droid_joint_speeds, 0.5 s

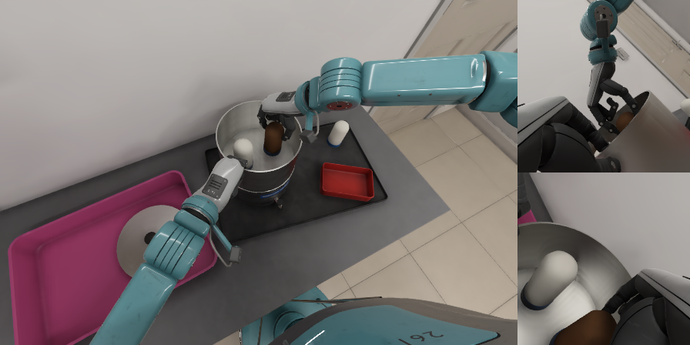R joints 86 26 -99 88 60 -47 40, 545 -51 229, 0 -1 -100, 82 57 -1, 28, tips 15 18 124, 15 76 125, 6 45 63. L joints 17 37 -39 120 23 -31 16, 457 63 240, 46 -40 -79, -60 52 -61, 0, tips 16 -40 123, 17 -55 125, 7 -45 63. Torso joints 426. Base. Camera 227 112 707, 41 -16 -90, -32 -95 2

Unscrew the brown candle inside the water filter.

[-0.16, -0.13, 0.33, -0.67, 1.38, -0.22, -2.53, 0.87, 0.000, 0.004, -0.002, 0.000, -0.002, -0.002, 0.000, 0.000, 0.000, 0.00, 0.00, 0.00, 0.00, 0.00, 0.00, 0.00, 1.00, 0.000, 0.000, 0.000, 0.000, 0.000, 0.000, 0.000, 0.000, 0.000, 0.000, 0.000, 0.000, 0.000]
